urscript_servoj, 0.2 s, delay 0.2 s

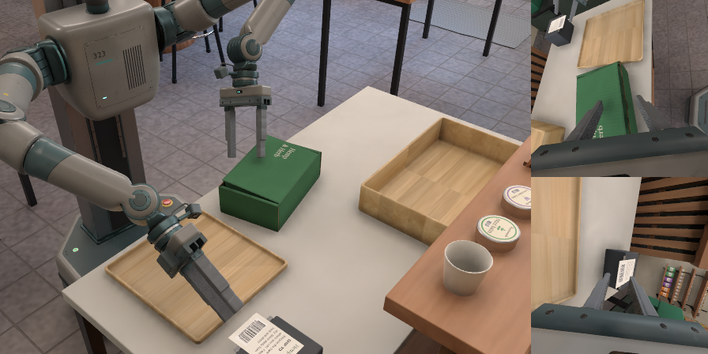R joints 105 32 -123 71 -126 25 -23, 957 -269 98, 86 12 -50, 50 6 86, 44. L joints -52 147 53 124 -100 38 21, 600 70 105, 43 -37 -83, -89 -34 -31, 77. Torso joints 550. Base. Camera 1516 -673 927, -60 53 -61, 66 75 -1
servoj([1.8355, 0.5556, -2.1490, 1.2326, -2.1922, 0.4278, -0.3975]) # right
rq_move(168) # right
servoj([-0.9013, 2.5608, 0.9322, 2.1555, -1.7455, 0.6631, 0.3700]) # left
rq_move(101) # left
set_torso([0.550])
set_base([0.000, 0.000, 0.0000])

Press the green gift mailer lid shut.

servoj([1.8354, 0.5550, -2.1498, 1.2312, -2.1893, 0.4267, -0.3995]) # right
servoj([-0.9599, 2.5604, 0.9277, 2.1669, -1.8508, 0.6619, 0.4369]) # left
